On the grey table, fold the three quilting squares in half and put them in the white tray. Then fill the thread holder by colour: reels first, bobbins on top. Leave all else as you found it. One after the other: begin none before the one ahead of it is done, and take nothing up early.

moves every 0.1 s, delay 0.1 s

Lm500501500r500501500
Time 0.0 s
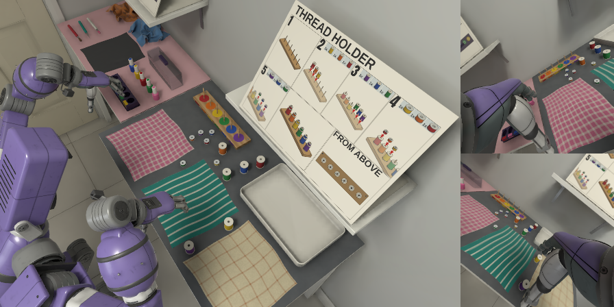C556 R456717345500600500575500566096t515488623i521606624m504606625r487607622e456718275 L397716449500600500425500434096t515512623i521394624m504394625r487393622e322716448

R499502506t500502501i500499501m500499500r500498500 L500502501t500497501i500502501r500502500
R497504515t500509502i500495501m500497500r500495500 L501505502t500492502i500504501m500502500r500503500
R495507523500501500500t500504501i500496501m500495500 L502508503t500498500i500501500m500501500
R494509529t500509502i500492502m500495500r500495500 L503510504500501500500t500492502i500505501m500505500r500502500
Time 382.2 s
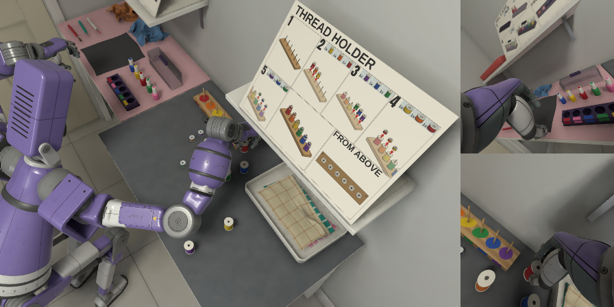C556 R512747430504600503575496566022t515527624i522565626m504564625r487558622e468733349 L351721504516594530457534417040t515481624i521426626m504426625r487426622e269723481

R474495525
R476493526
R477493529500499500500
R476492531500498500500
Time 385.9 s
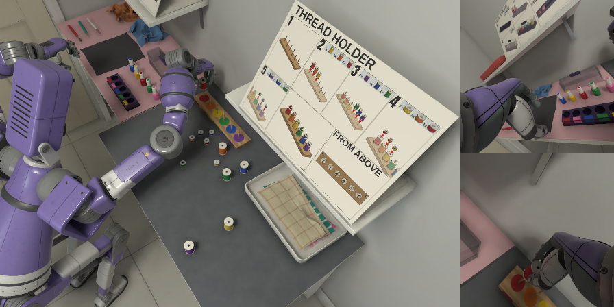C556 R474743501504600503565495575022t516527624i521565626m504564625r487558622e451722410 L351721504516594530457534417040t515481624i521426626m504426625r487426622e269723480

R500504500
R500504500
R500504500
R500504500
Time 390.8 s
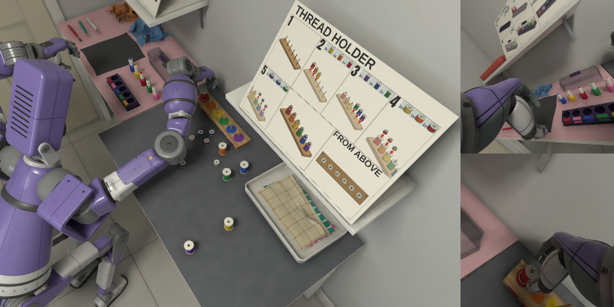C556 R473751501504600503565495575043t515517625i521575626m504576625r487577622e454727408 L351721504516594530457534417040t515481624i521426626m504426625r487426622e269723480

R499487499
R500491500
hold
hold
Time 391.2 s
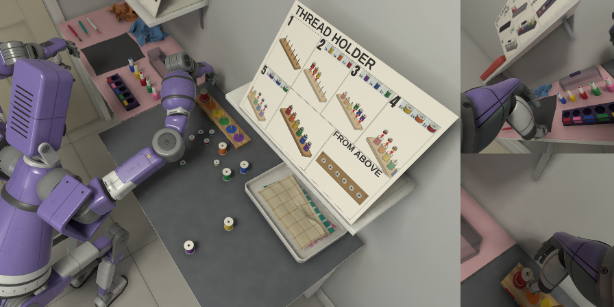C556 R473746501504600503565495575043t515517625i521575626m504576625r487577622e453724409 L351721504516594530457534417040t515481624i521426626m504426625r487426622e269723480

R500500500
hold
R499499497
R496498491
R495497484
R494496479
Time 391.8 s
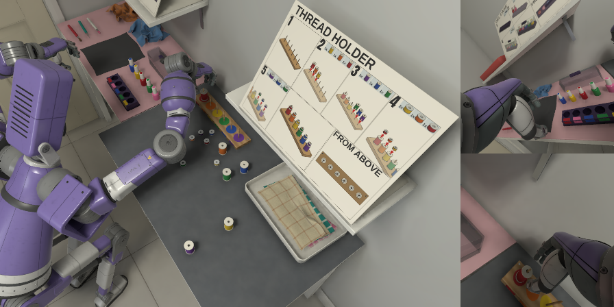C556 R472746499504600503566495575043t515517625i521575626m504576625r487577622e454724407 L351721504516594530457534417040t515481624i521426626m504426625r487426622e269723480

R495497476
R497497474
R501499472
R505500470500501501500
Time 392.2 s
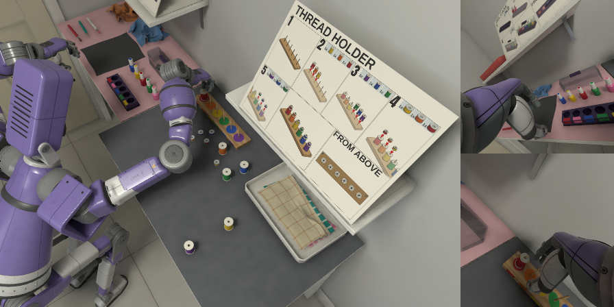C556 R471744488504600504566495575043t515517625i521575626m504576625r487577622e459725398 L351721504516594530457534417040t515481624i521426626m504426625r487426622e269723480

R509501466499502501500
R513501463499503501500
R517502460499504501500
R520503457499505501500
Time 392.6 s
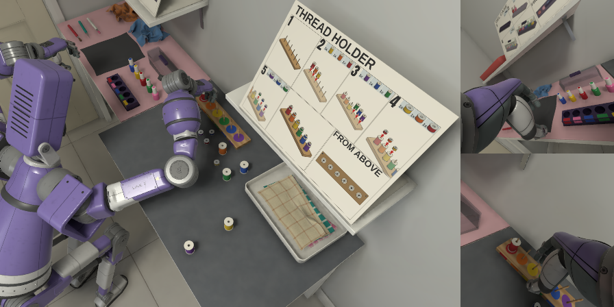C556 R475745473503600503568495573043t515517625i521575626m504576625r487577622e465726386 L351721504516594530457534417040t515481624i521426626m504426625r487426622e269723480

R521503458500505501500
R519503462500504500500
R518504465499503500500
R517506466499502501500
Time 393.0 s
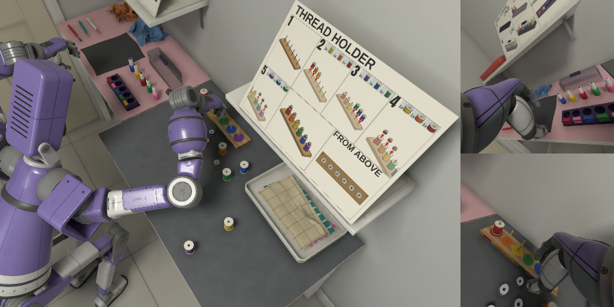C556 R483746456503600503573496569043t515517625i521575626m504576625r487577622e468729370 L351721504516594530457534417040t515481624i521426626m504426625r487426622e269723480

R517508467500502501500
R516509469500502500500
R514510473
R512510479499501500500
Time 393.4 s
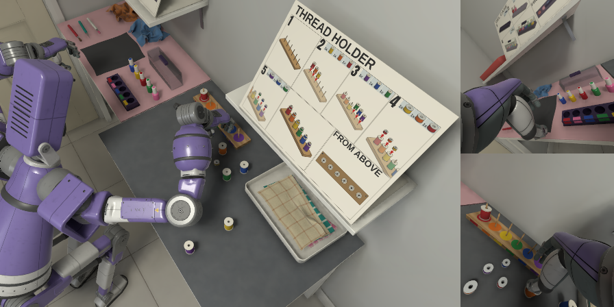C556 R490750442503600503575496566043t515517625i521575626m504576625r487577622e468732357 L351721504516594530457534417040t515481624i521426626m504426625r487426622e269723480

R509509485
R506507491500501500500
R504506495
R503505497
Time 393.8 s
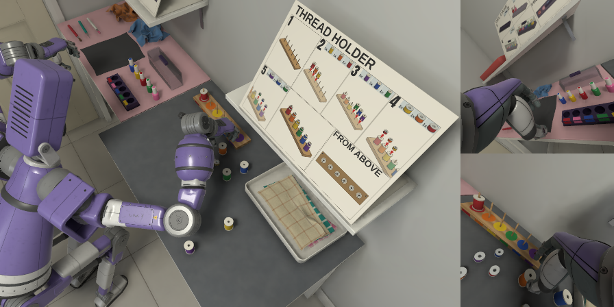C556 R494753436503600502575496566043t515517625i521575626m504576625r487577622e468734350 L351721504516594530457534417040t515481624i521426626m504426625r487426622e269723480

R502504498
hold
hold
hold
R500502500
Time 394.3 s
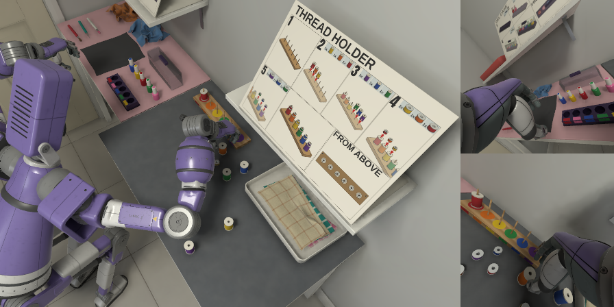C556 R494754436503600502575496565043t515517625i521575626m504576625r487577622e467734348 L351721504516594530457534417040t515481624i521426626m504426625r487426622e269723480

R500505500
R500508500
R500510500
R500510500
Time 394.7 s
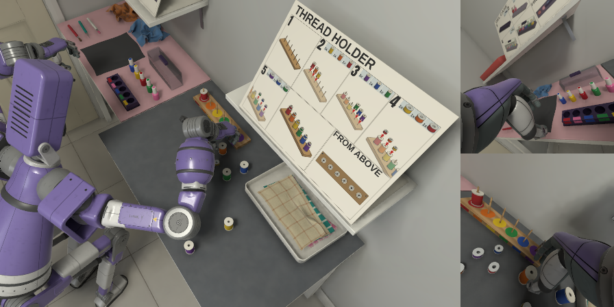C556 R494757436503600502575496565043t515517625i521575626m504576625r487577622e467735348 L351721504516594530457534417040t515481624i521426626m504426625r487426622e269723480

R500510500
R500509500
R500509499
R500506499
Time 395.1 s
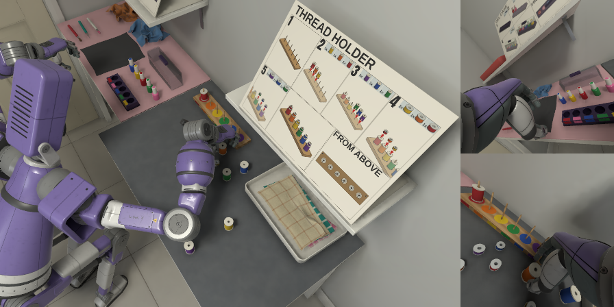C556 R494761436503600502575496566043t515517625i521575626m504576625r487577622e467736347 L351721504516594530457534417040t515481624i521426626m504426625r487426622e269723480

R500504500
hold
hold
Rt500504500i500495500m500497500r500497500
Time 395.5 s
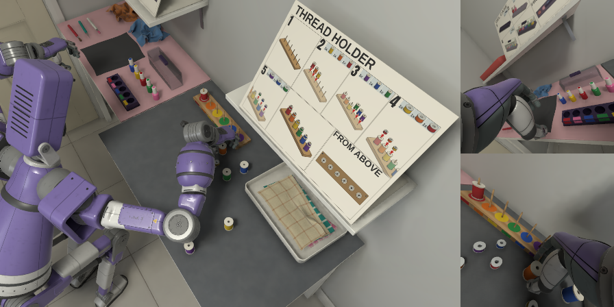C556 R494762436503600502576496565043t515517625i521575626m504576625r487577622e467737346 L351721504516594530457534417040t515481624i521426626m504426625r487426622e269723480

Rt500506500i500493500m500495500r500495500
Ri500492500m500495500r500495500
Rt500505500i500492500m500495500r500495500
Rt500505500i500492499m500495500r500495500
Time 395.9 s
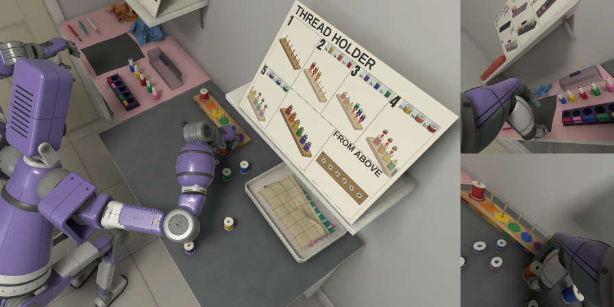C556 R494762436503600502576496565032t515523625i521568626m504571625r487572622e467737346 L351721504516594530457534417040t515481624i521426626m504426625r487426622e269723480

Rt500505500i500492499m500495500r500495500
Rt500500499i500498500m500495500r500495500
Rm500495500r500495500
Ri500499499m500495500r500495500
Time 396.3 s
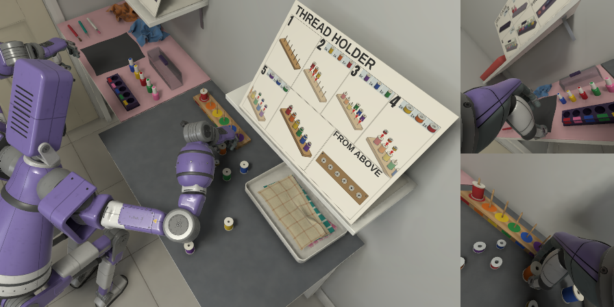C556 R494762436503600502576496565025t515524625i521564626m504565626r487565622e467737346 L351721504516594530457534417040t515481624i521426626m504426625r487426622e269723480

Rt500501500m500494500r500494500
Rm500494499r500494500
Rt500500501m500494500r500494500
Rt501504500i499498500m500500499
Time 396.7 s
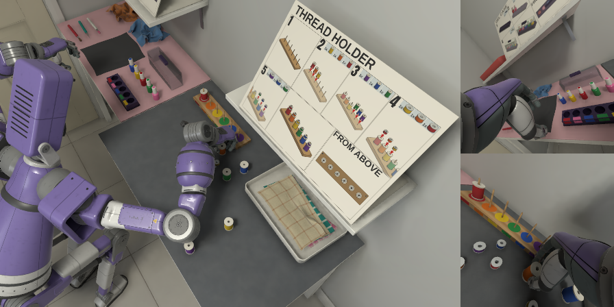C556 R494762436503600502575496565023t515522624i521563625m504559626r487558622e467737346 L351721504516594530457534417040t515481624i521426626m504426625r487426622e269723480

Rt501510498i499496499m500500499
Rt501511498i500496499
Rt500509498i500495498m500498499
Rt500509498i500493498m500495499r500499500
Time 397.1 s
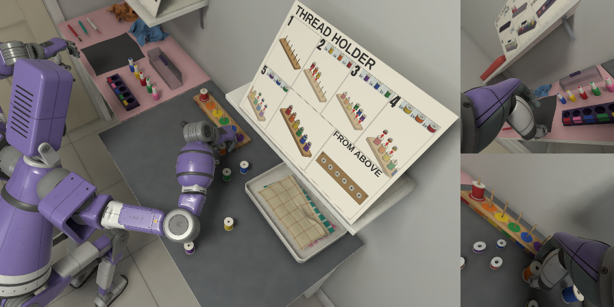C556 R494762436503600502576496565022t515525624i521563626m504560625r487555622e467737346 L351721504516594530457534417040t515481624i521426626m504426625r487426622e269723480

hold
hold
R500498500
R500495500
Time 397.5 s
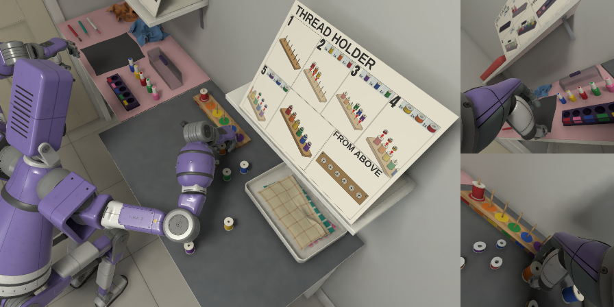C556 R494762436503600502576496565021t515524624i521562625m503558626r487554622e467737346 L351721504516594530457534417040t515481624i521426626m504426625r487426622e269723480

R500492500
R500490500
R499487501
R499484502
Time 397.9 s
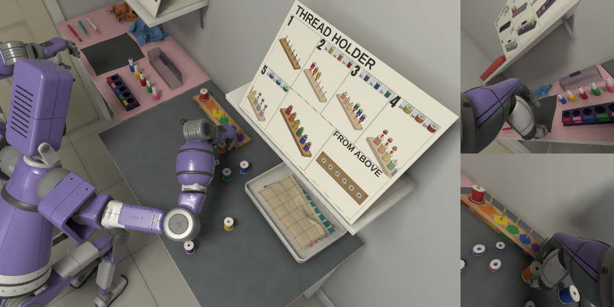C556 R494759436503600502576496565021t515524624i521562625m503558626r487554622e467736347 L351721504516594530457534417040t515481624i521426626m504426625r487426622e269723480

R498482504
R496480507
R495481508e502490513
R495482510
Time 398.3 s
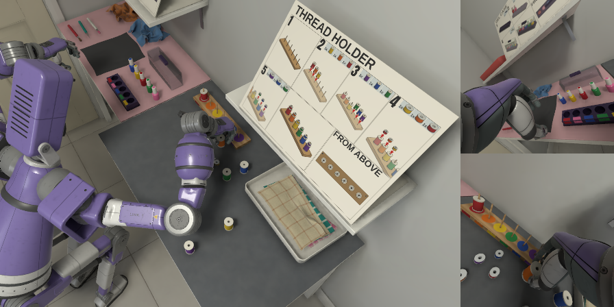C556 R493751438503600502575496566021t515524624i521562625m503558626r487554622e468734351 L351721504516594530457534417040t515481624i521426626m504426625r487426622e269723480

R494484514
R492487520500499500500
R491488527
R489489534500499500500
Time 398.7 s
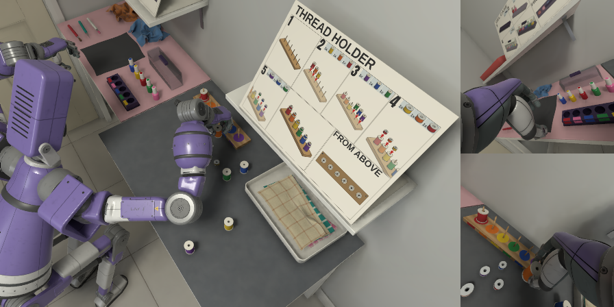C556 R490745445503600502575496566021t515524624i521562625m503558626r487554622e468730358 L351721504516594531457534417040t515481624i521426626m504426625r487426622e269723481

R488490538500499500500
R488492540500498500500
R489494539
R491496538500499499500
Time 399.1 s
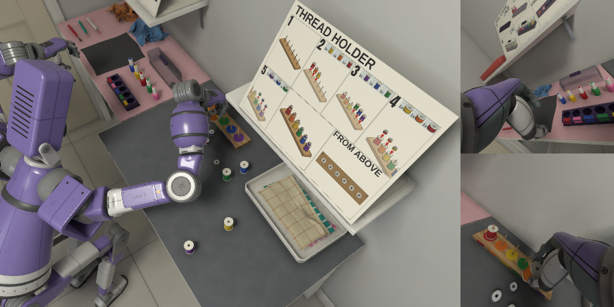C556 R485741461502600502574497568021t515524624i521562625m503558626r487554622e467727374 L351721504516594531457534417040t515481624i521426626m504426625r487426622e269723481

R492498536500498499500
R494500535
R495500535501498500500
R496500533501498500500
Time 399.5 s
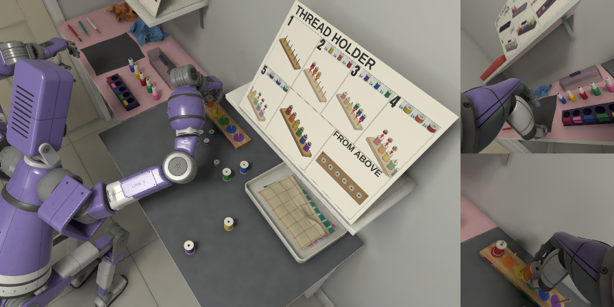C556 R482740476503600502572497569021t515524624i521562625m503558626r487554622e464724388 L351721504516594531457534417040t515481624i521426626m504426625r487426622e269723481

R497501528
R498501523t500511498
R499501517t500509498
R499502513
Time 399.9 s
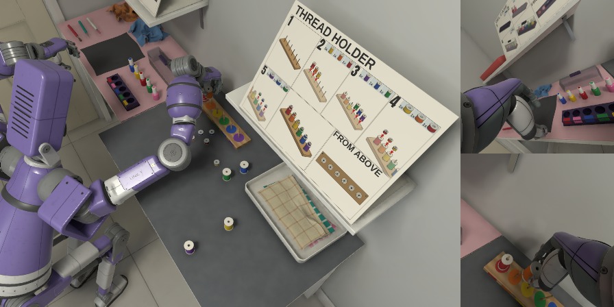C556 R481740488502600502571497570021t514525624i521562625m503558626r487554622e459723399 L351721504516594530457534417040t515481624i521426626m504426625r487426622e269723481

R500503508500499500500
R500503505
R500501503
hold
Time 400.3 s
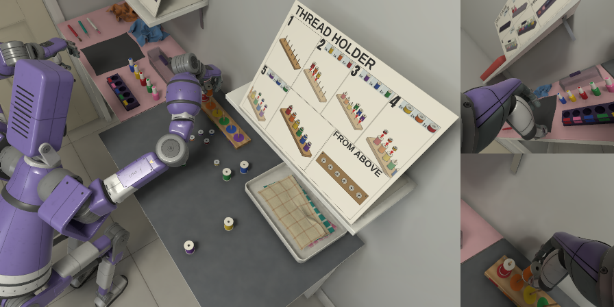C556 R481741491502600502570497571021t514524624i521562625m503558626r487554622e457723403 L351721504516594530457534417040t515481624i521426626m504426625r487426622e269723481

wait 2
R501501500
R501501501500500499500
R501502501
R501503501499500499500
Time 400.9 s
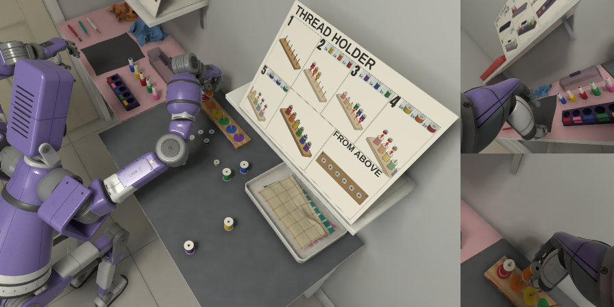C556 R481741491503600502571496571021t514524624i521562625m503558626r487554622e456723403 L351721504516594530457534417040t515481624i521426626m504426625r487426622e269724481

R501503501
R500503501
R500503500
R500504500
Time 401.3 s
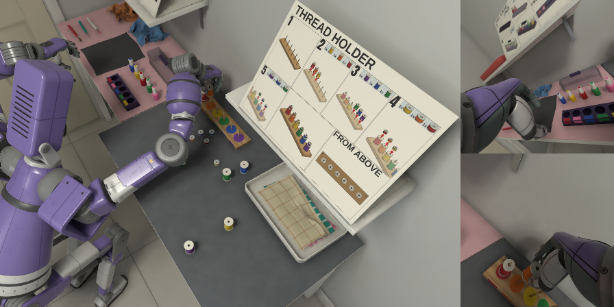C556 R481743492504600501570496571021t514524624i521562625m503558626r487554622e456723404 L351721504516594530457534417040t515481624i521426626m504426625r487426622e269724481

R500505500
R500505500
R500505500
R500506500
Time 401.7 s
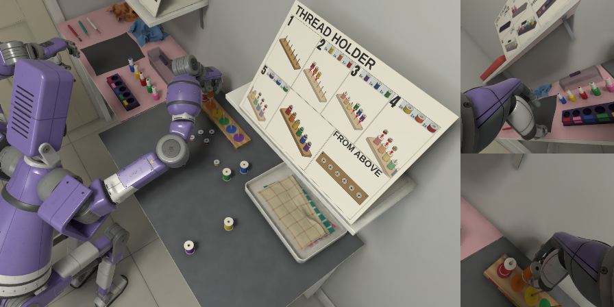C556 R481745492504600501570496571021t514524624i521562625m503558626r487554622e457724403 L351721504516594530457534417040t515481624i521426626m504426625r487426622e269724481

R500506500
R500504500
R500502500
hold
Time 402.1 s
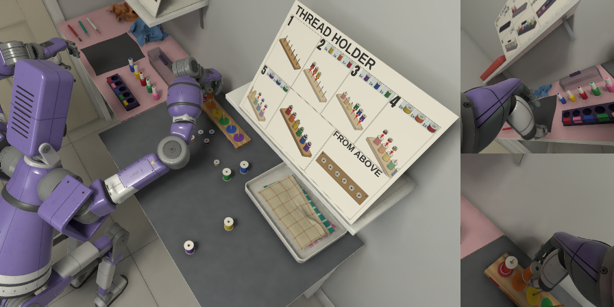C556 R481747492504600501570496571021t514524624i521562625m503558626r487554622e457725403 L351721504516594530457534417040t515481624i521426626m504426625r487426622e269724481

hold
R500503500
R500505500
R501508500
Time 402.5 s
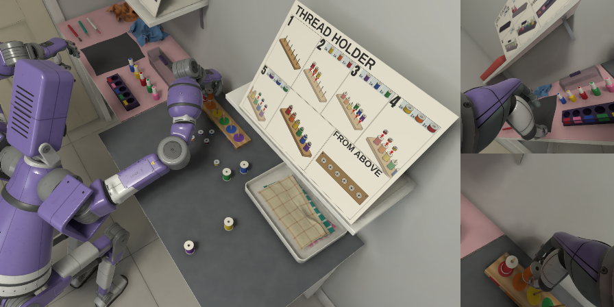C556 R481748492504600501571496571021t514524624i521562625m503558626r487554622e457726403 L351721504516594530457534417040t515481624i521426626m504426625r487426622e269723481

R500509500
R500510500
R500511500
R500511500
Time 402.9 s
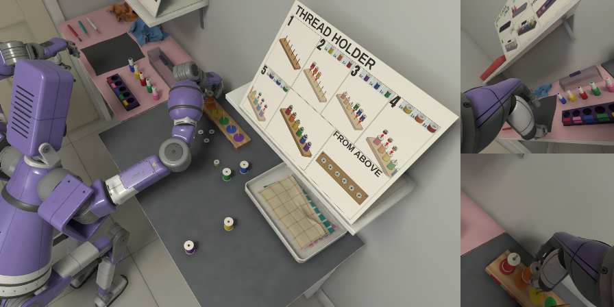C556 R481751491504600501570496571021t514524624i521562625m503558626r487554622e458727402 L351721504516594530457534417040t515481624i521426626m504426625r487426622e269724481

R500510500
R500510500
R500509500
R500507500
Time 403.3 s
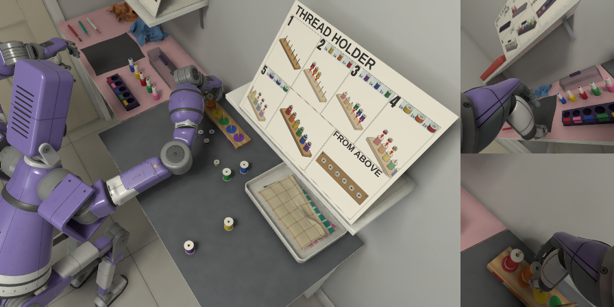C556 R481756491504600501570496571021t514524624i521562625m503558626r487554622e459730401 L351721504516594530457534417040t515481624i521426626m504426625r487426622e269724481

R500505500
R500504500
R500503500
hold
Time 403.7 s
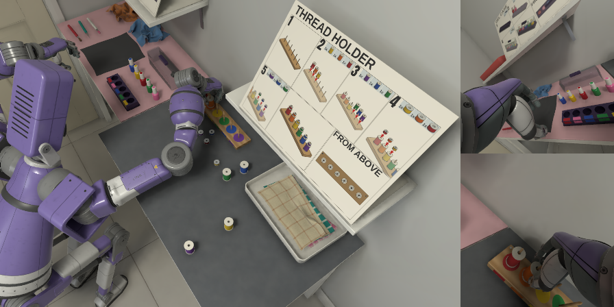C556 R481758491504600501571496571021t514524624i521562625m503558626r487554622e459731401 L351721504516594530457534417040t515481624i521426626m504426625r487426622e269724481

hold
R500500500
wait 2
Rt501505499i500497499m500498499
Rt500501500i500499500m500499500
Rt500499500i500501500m500501500r500501500
Rt500499500i500502500m500502500r500502500
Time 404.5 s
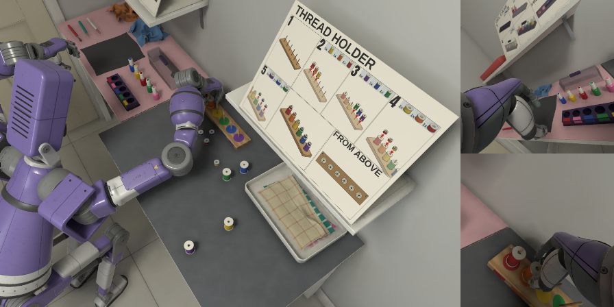C556 R481758491504600501571496571022t514523624i521562625m503558626r487554622e460731400 L351721504516594530457534417040t515481624i521426626m504426625r487426622e269724481

Rt500498500i500503500m500503500r500503500
Rt500497500i500503500m500503500r500504500
Rt500493500i500509500m500512500r500508499
Rt501494500i500510500m500514499r500519500
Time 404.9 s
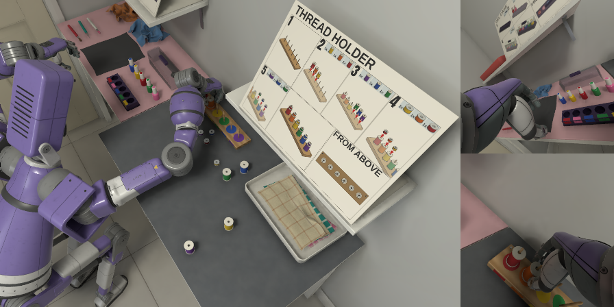C556 R481758491504600501571496571027t514521624i521565625m503561626r487557622e460731400 L351721504516594530457534417040t515481624i521426626m504426625r487426622e269724481

Rt501498500
Rt501502500m501505500
hold
hold
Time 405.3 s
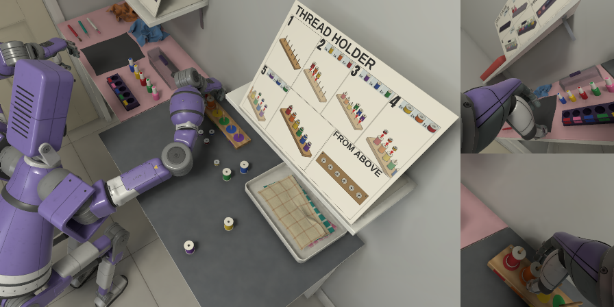C556 R481758491504600501571496571043t515517624i522575625m504575625r487575622e459731400 L351721504516594530457534417040t515481624i521426626m504426625r487426622e269724481

R500499500t500499500i499501500m500501500
R500497500t500499500
R500495500
R500493500
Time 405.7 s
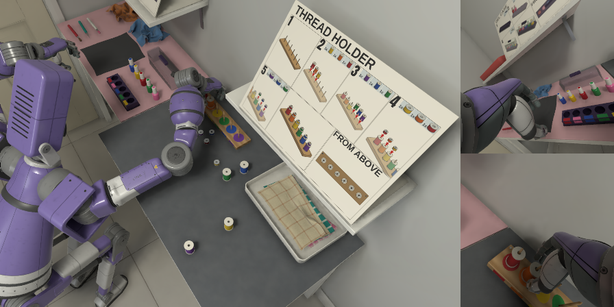C556 R481757491504600501570496571044t515518624i521576625m504576626r487576622e459731401 L351721504516594530457534417040t515481624i521426626m504426625r487426622e269724481

R500490500
R500487499
R500485499
R499484499
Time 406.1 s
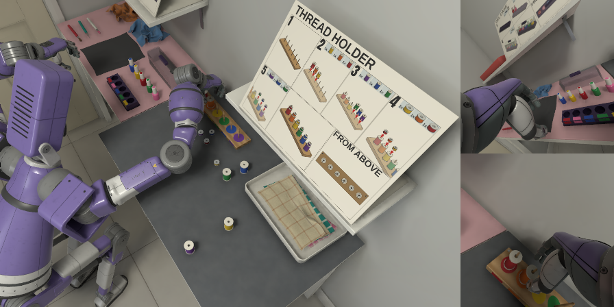C556 R481753491504600501570496571044t515517624i521576625m504576626r487576622e459729401 L351721504516594530457534417040t515481624i521426626m504426625r487426622e269724481

R499484499
R499487498
R500491499
R500496500
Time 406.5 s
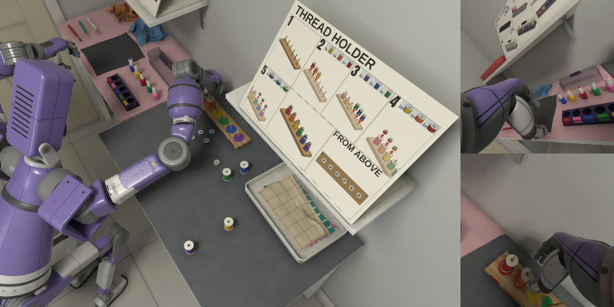C556 R481747491504600501571496571044t515517624i521576625m504576626r487576622e458726402 L351721504516594530457534417040t515481624i521426626m504426625r487426622e269724481

hold
hold
R498499494
R496498487
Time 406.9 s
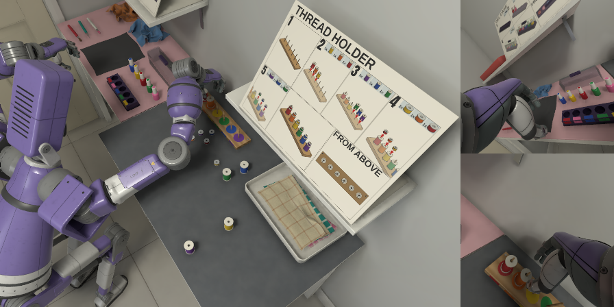C556 R481746491504600501570496571044t515517624i521576625m504576626r487576622e458725402 L351721504516594530457534417040t515481624i521426626m504426625r487426622e269724481

R496496479
R495496474
R495496471
R496498469
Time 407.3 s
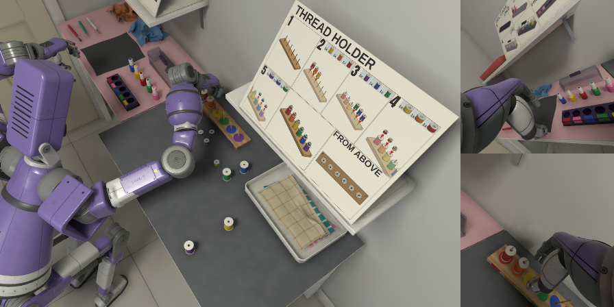C556 R479745481504600502570496571044t515517624i521576625m504576626r487576622e462726394 L351721504516594530457534417040t515481624i521426626m504426625r487426622e269724481

R499499467500501501500
R501500464500502501500
R504500462500503501500
R506500459499504501500
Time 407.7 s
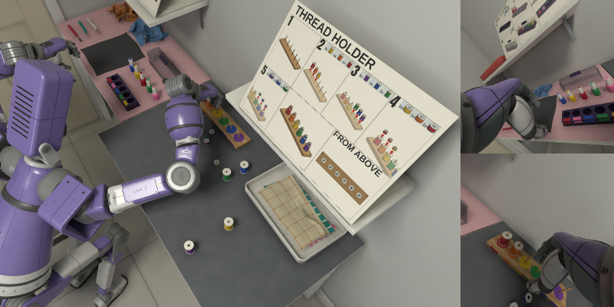C556 R479744467504600502572496569044t515517624i521576625m504576626r487576622e466727382 L351721504516594530457534417040t515481624i521426626m504426625r487426622e269724481

R508501456499506501500e505502460
R510501453500507500500
R511501451500507500500
R512500450500508501500
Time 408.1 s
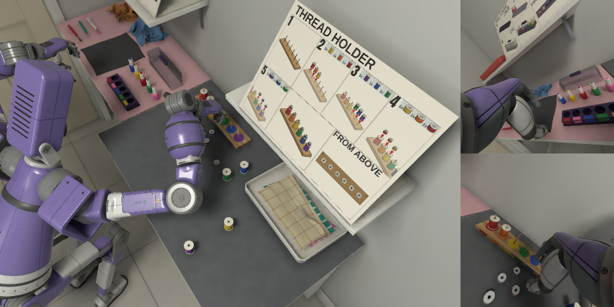C556 R482745448504600502578496563044t515517624i521576625m504576626r487576622e468729365 L351721504516594530457534417040t515481624i521426626m504426625r487426622e269724481

R512501452500508501500
R512501451500508501500
R512501452500508500500
R510501453499508500500
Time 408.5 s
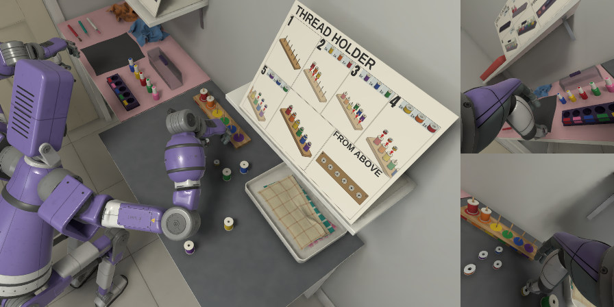C556 R487745427503600503585496553044t515517624i521576625m504576626r487576622e467732347 L351721504516594530457534417040t515481624i521426626m504426625r487426622e269724481

R509501455499508500500
R508502455499507500500
R508503455500507500500
R508503453500508501500
